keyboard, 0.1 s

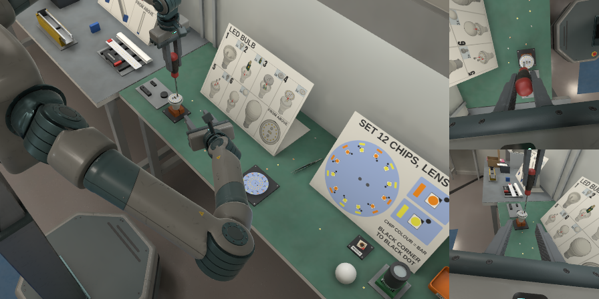R -85 1047 927, -34 41 85, 93 0 37, 52. L -172 1037 1159, 0 100 1, -74 0 -67, 29. Base. Camera 1277, 0 79 61, 100 0 0

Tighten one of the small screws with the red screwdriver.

L> e8 x29
